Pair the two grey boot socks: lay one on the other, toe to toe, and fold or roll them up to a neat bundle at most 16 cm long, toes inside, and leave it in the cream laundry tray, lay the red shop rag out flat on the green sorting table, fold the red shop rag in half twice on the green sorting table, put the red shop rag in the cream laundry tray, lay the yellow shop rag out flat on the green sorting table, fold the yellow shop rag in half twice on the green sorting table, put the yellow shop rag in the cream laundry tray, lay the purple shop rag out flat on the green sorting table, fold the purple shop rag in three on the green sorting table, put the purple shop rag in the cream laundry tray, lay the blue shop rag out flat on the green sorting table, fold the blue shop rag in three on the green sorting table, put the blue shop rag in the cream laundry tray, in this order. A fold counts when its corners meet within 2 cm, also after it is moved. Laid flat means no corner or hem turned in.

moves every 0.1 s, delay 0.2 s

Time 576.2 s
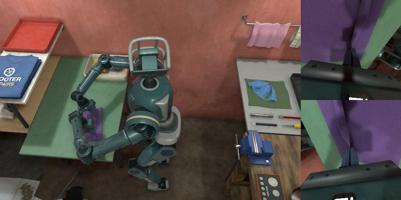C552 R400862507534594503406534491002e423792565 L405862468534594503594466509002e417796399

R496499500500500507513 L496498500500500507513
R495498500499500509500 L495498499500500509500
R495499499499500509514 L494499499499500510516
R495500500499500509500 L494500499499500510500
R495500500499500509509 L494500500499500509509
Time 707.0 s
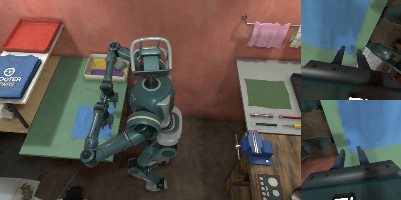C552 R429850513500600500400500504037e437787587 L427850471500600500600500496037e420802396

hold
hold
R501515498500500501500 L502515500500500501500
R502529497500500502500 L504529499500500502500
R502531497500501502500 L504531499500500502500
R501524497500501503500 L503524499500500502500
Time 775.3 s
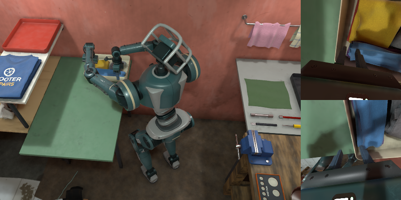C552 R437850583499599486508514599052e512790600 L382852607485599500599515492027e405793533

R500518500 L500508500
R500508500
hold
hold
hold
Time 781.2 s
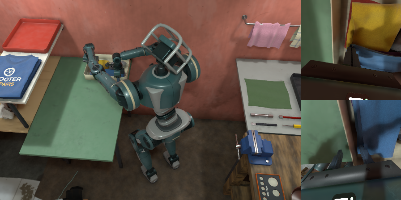C552 R437862583499599486507514599052e511796599 L382856612490599501598510482001e414794541

L498500501
L498500501500500500503
L498500501
L497500500500500501500
L498500500
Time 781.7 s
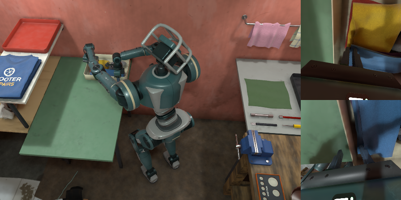C552 R437862583499599486507514599052e511796599 L382856612489599501598511482010e414794541

L498500500500500501505
hold
L499500500
L499499500
L499497500
L500495500
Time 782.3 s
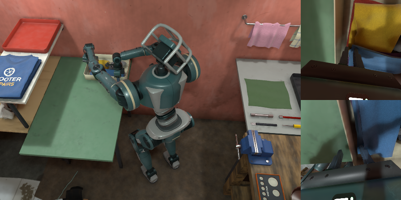C552 R437862583499599486507514599052e511796599 L381856612488599501598512482015e414793542

R500499500 L500493500499500500503
R500488500 L502488497498498498500
R500474500500500500497 L504484494496497497506
R501462501501501500500 L504482487494495496500
R501459503502503499493 L506483484494494495504
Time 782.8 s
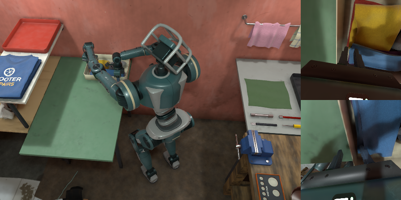C552 R437860582499599486507514599052e511795599 L381853611489599500598511483018e414792542

R500473511504506499500 L504489485496494496500
R499490520507509499493 L502497487497495497504
R499499532508510498500e500489500 L501501490498496497500
R499500537508510498500 L501500494499496497500
R499500525505506499500 L501500496
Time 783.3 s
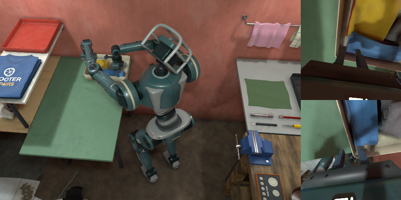C552 R437845587499600492516508598035e512787601 L383846604496599491600503492030e410789538

R500500509502502500500 L500500499500499499500
hold
hold
R500500500500506500500 L500499500500507500500e498495498
R499499501500513500503 L499498499501514499503
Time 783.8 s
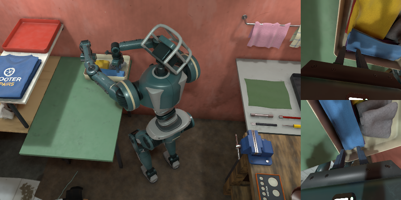C552 R437845597500600500525500597036e511784600 L383846602500599490600500496030e408790537

R498499501500515500500 L499498498501517499500
R498499500500515500500 L500499498501517499500
R499498501500515500500 L500499498501517499500
R499498501500515500503 L499498499502517499504
R498498501500515500500 L499498499502517499500
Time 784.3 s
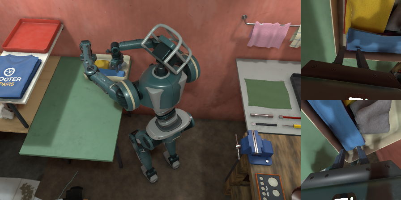C552 R436845598500600500544500590039e511784600 L383846602498600491596499474033e406789535

R498498501500516500500 L499498498501516499500
R499498501501516500500 L500499498501516499500
R499498501501515500500 L500499499501517499505
R499498501500515500500 L500498499501517499500
R499498501500515500504 L499498499501517499500
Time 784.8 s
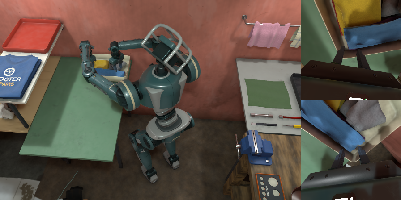C552 R436843598500600500568500574042e510784600 L383845601498600494584499445037e403789531

R499499501500515500500 L499498499501517499500
R498499501500515500500e500495499 L500498498501517499503
R498499501500515500500 L500498498501516498500
R499498501500515500503 L499498499502516498500
R499497501500515500500 L499498499502517499500
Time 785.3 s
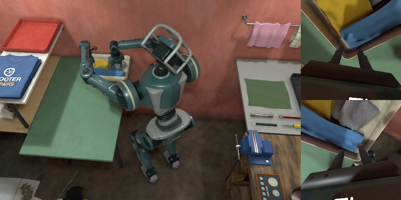C552 R435843599500600500585500552046e509783599 L383844600498600497562499422045e400790529

R499498501500515500500 L500499498501517499505
R498498500500515500500 L500498498501517499500
R499499501500514500500 L499498499501515499500e498497496
R499499501500509500500 L499499499501510500500
hold
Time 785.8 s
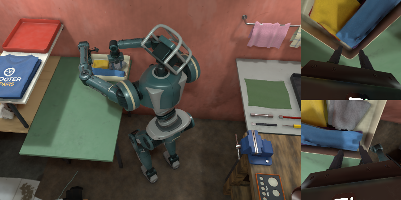C552 R434842599500600500597500526049e509783598 L383843600500600499535500406050e398790526

hold
hold
L499504500503506500486
L497509500505512500472
L496515500507515501500
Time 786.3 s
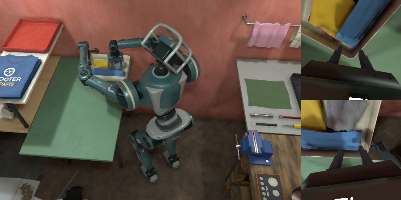C552 R434841599500600500598500518049e508782598 L382843599500600500527500404050e398789525

L497517501507515501475
L497520500506514501500
L497522500505511500500
L498525500503507500500
L499524500
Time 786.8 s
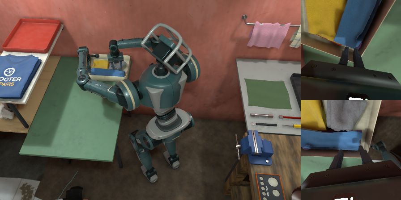C552 R434841599500600500598500518049e508782598 L381850599500599511502511401013e395794519

L499519500
L499512500
L499505500
L500502500
hold
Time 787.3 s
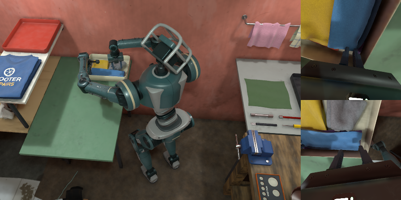C552 R434841599500600500598500518049e508782598 L380861599501599514496514401013e396799518

L500500500
hold
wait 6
L500491500e497492499
L500482500500499500505
L500478501498497500500
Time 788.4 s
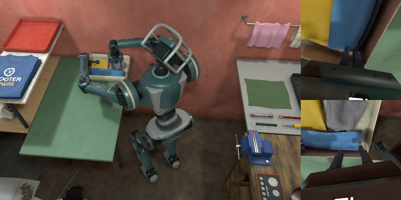C552 R434841599500600500598500518049e508782598 L380861599501599514496514401013e396799518

L502480501496494499509
L504481502495491499500
L504481503494489500508
L506483504493489500500
L506485504493489500500
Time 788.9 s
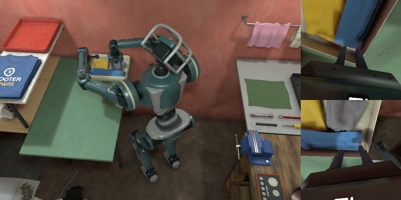C552 R434841599500600500598500518049e508782598 L381850600500600508506508401031e396794521

L504491503495493500500
hold
hold
hold
hold
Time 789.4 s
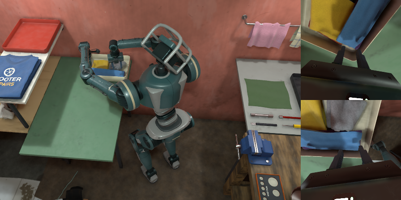C552 R434841599500600500598500518049e508782598 L383845601500600500519500402034e400790528

R503498499500499500505 L502499500500493500504
R506496498500498500508 L503498500500487500507
R507494498500498500500 L503497500500484500500
R507494498500498500500 L503497500500483500504
R507495499500497500500 L503497500500483500500
R507495498500497500506 L504497500500484500503
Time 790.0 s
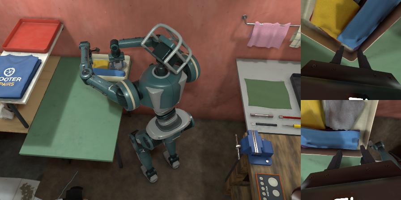C552 R436839599500600500598500521057e510781600 L384844601500600500537500407045e400790528

R507495498500498500500 L504497500500484500500
R507495498500498500500 L504497499500484500504
R507495498500498500500 L504497500500484500500
R507495499500498500506 L503498500500483500503
R507495499500497500500 L504498500500483500500e499497499
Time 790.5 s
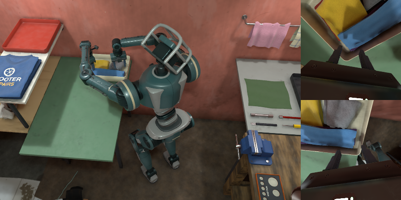C552 R440837598500600500597500525063e514780603 L386842601500600500563500422052e399790527

R507495498 L504497500500484500504
R507495498500498500500 L503496500500484500500
R507495498500498500506 L503497500500484500503
R507494498500497499500 L503497500500484500500
R507494498 L504497500500484500504
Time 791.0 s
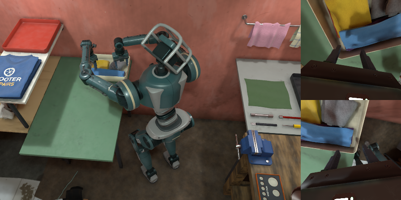C552 R444834597499600500596500529073e518778605 L387841601500600500583500445062e399789527

R506495498500498500500 L504497500500484500500
R507495498500497500506 L504498500500484500503
R507495498500497500500 L503498500500483500500
R506495499500498500500 L503497499500484500500
R504497499 L502498500500491500500
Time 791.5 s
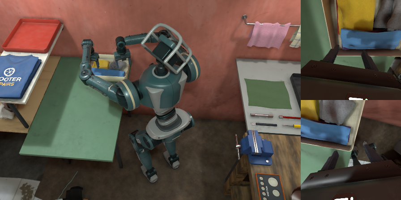C552 R447831596500600500594500534081e521777607 L389839601500600500596500472069e399790527

L501500500500497500500
hold
hold
R497501501500493500489
R493502502499486500479
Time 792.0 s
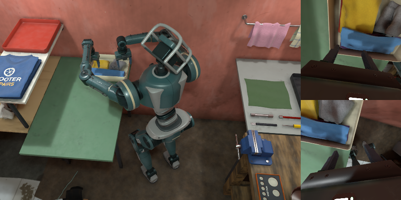C552 R449830595500600500594500535081e522776608 L390839601500600500599500484069e399790526

R492503502499483500500 L499500500
R493504502500482500480
R493506503500482500500
R494508504500483500487
R494510505500484500500
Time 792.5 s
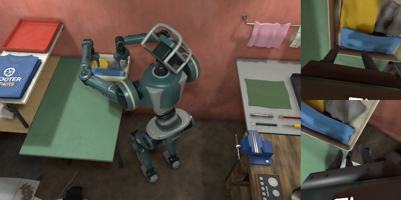C552 R445831596500600500581500558050e520777606 L390839601500600500599500484069e399790526

R495511505500483500488
R495512505500483500500
R495514506500483500489
R496516506500483500500
R496517506500483500489
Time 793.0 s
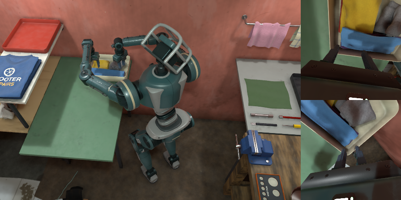C552 R443837599500600500559500581025e517781605 L390839601500600500599500484069e399790526

R497519507500483501500e498507499
R497523508500483501490e498509498 Le499497500
R498535509500484500500e497517496
R498545508500486500500e496521494
R499539505500492500500
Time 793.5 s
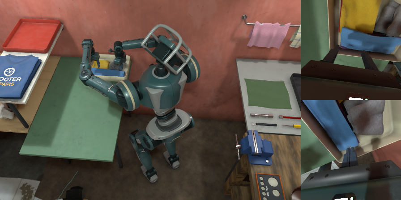C552 R441848603500600500531500595000e515785604 L390839601500600500599500484069e399790526

R500521503 L500500500
R500508500
R500502499
R500501498
R500501497
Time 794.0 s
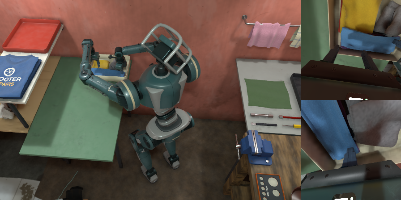C552 R441862605500600500522500598000e514793601 L390839601500600500599500484069e399789526

R500501497
R499500496
R499500495
R500500495
R500500497
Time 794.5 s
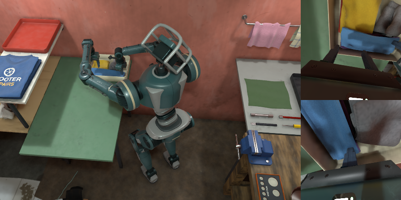C552 R440862603500600500522500598000e514793601 L390839601500600500599500484069e399789526

hold
hold
R500496500
R500490500500500500513
R499483499500501500500
R498476497500503500540
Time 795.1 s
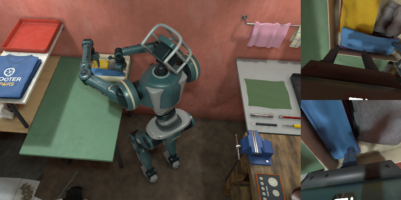C552 R440861602500600500522500598000e514793601 L390839601500600500599500484069e399789526

R494465492500504500500
R492459488500505500500
R494472490
R498490496
hold
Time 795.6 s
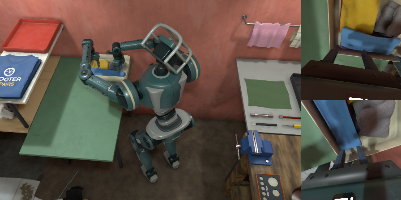C552 R438845598500600500528500596040e513786601 L390839601500600500599500484069e399789526

hold
R500498501500507500505 L500497498500499500504
R500496501500513500510e499495500 L501495496500498500508
R500495502500516500500 L501493495500497500500
R500495502500516500505 L501493496500497500503
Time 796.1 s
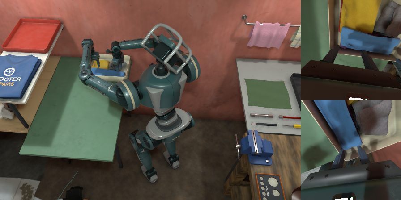C552 R438843598500600500534500594045e512785601 L390838601500600500599500485075e398789526

R500495501500516500500 L501493496500497500500
R500495501500516500505 L501493496500497500504
R500495501500515500500 L501494495500497500500
R500495502500515500505 L501494495500497500504
R500495501500515500500 L501494496500497500500
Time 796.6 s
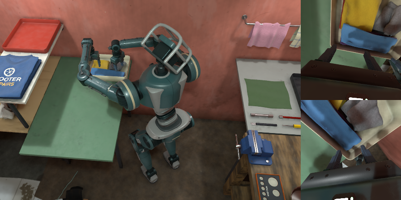C552 R438841599500600500560500580060e512783601 L391834598500600500600500490084e397788524

R500495501501516500505 L501493496500497500504
R500495501501516500500 L501493495500497500500
R500495501500515500505e501494501 L501493495500497500503
R500495501500515500500 L501494496500497499500
R501494502500515500505 L501494496500497499504
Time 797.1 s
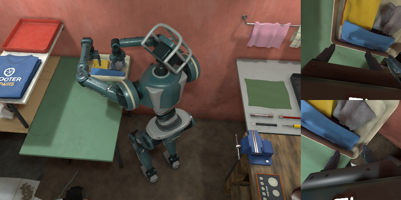C552 R438838599500600500580500560074e512782601 L391831596499600500600501496095e395787521

R500495501500515500500 L501493495500497500500
R500495501500515500500 L501493496499497500500
R500497500500509500500 L501496498
R500499500500503500500 L501499500500500500500
hold
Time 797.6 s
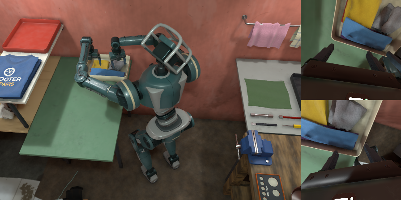C552 R438835600500600500593500536080e512780601 L392827594500600500600500501099e394786519

hold
R510489491500498500508 L500493480500494500503
R521479482500497500515 L500485460500489500505
R526473477500496500500 L499481450500486500500
R525474477500495500509e519484510 L500482450500486500503e483494455
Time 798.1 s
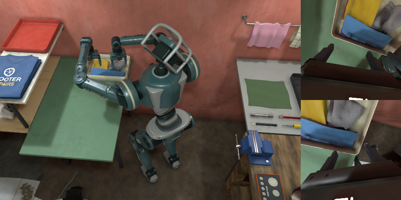C552 R440832598500600500593500537089e514779602 L392826588500600500600500507104e392786517

R524474478500496499500 L499483451500486500500e485486452
R525474477500496499507 L500482451500487500500e489486455
R525474476499496500500 L500482450499487499500e492490456
R523476479499496500500 L500484454499487499500
R514485487 L500490470499491500500
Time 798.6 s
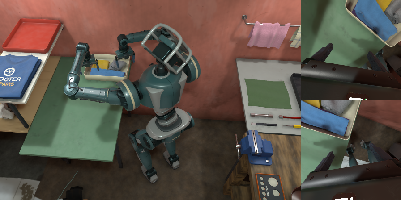C552 R454818585500600501590500544110e524771608 L392816562499600501595500531107e384782492

R505494496500499499500
L500500499
hold
hold
hold
